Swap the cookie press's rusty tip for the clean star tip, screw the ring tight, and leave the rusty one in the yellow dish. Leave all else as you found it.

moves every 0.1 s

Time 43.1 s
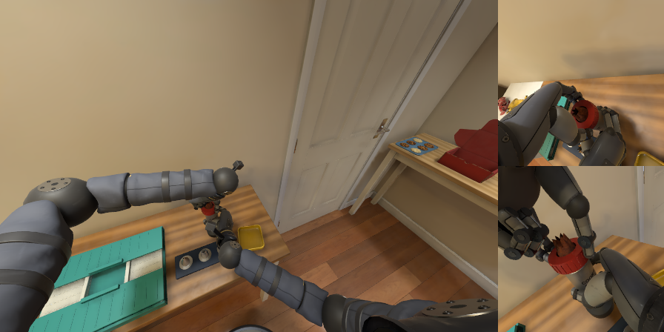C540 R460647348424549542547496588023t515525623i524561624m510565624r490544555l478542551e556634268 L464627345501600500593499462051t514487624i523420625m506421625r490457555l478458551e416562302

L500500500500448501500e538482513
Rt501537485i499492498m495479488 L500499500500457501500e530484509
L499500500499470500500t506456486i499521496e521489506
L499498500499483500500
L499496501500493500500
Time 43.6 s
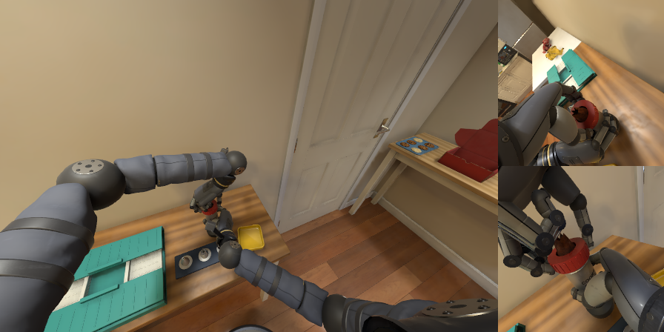C540 R460646347424549542547496588023t515525623i524562624m509566624r490544555l478542551e556634268 L464626345500600500596500527051t514487624i524420626m506421625r490457555l478458551e429556306

L499495500500509500500
L500494500500526500500e491483498
L500495499499527500500
L500498499499514500500
hold
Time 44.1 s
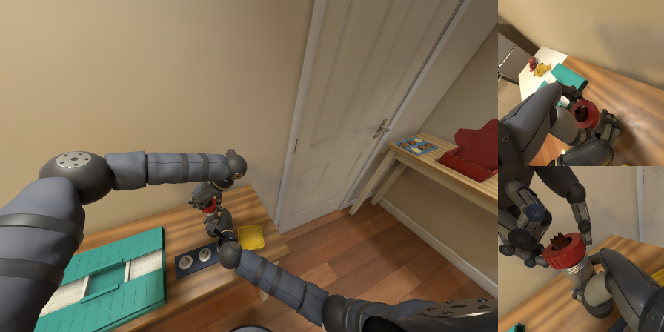C540 R460647347424549542547496588023t515525623i524562624m509566624r490544555l478542551e556634268 L464624345499600500600501500051t515487624i525420626m506421625r490457555l478458551e426551306

Rt502537485i498491497m496478488
Rt502535486m496479488 L500500500
R500500500t500518495i499496499m498489495r500500501 L500492500t506456486i497521496
Rt499500500i501500500m501500500 L500479500
R501500498t499498500i501501500m502501500 L497472498500504499500
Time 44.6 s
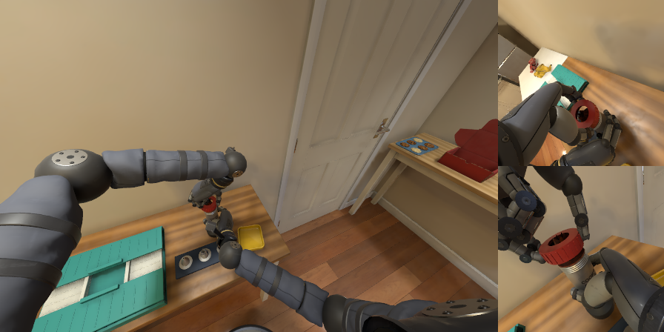C540 R460647347424549543547496588026t516524623i524563624m508567625r490544555l478542551e556634268 L464620345499600500600501500051t516487624i524420626m506421625r490457555l478458551e425549305

R503500498t500498500i500502500m501502500 L491471496500510499500
R503500499t500498500i500504500m501503500 L482479493500519500500
R503500498t500493500i500513501m500509500r500498502l500499502 L474490490500528500500
R503500498t499483500i500520501m499517500r500499503l500499503 L470497487500533500500e455483478
Rt499482500i500518500m498516500r500498506l501498505 L468499487500534500500e453484473
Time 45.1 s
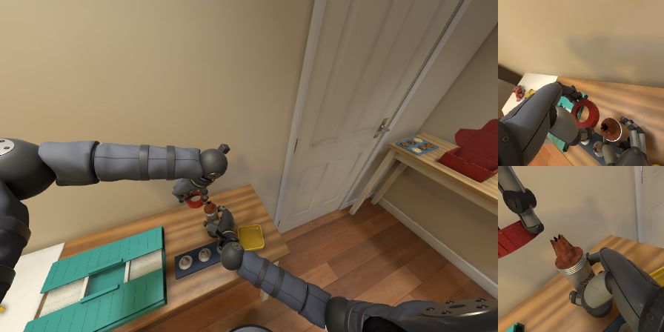C540 R462647347424549542547496588047t515515624i524576625m509577625r490542558l478541553e558634267 L453612341500600500592500461051t517487624i524420626m506421625r490457555l478458551e408539298

R505495497499500499500t500491500i499511500m498510500r500499504l501499503 L469499487500534500500
R512489494498500496500r499500503l501498504 L469500487500534500500
R516477492496500493500t500502500m499501500r500500502e511498507 L469499487500534500500
R516465492494501489500r500500502l500499503e504496515 L469499487500534500500
R512457494492500487500r500500502e492494522 L469499487500535500500
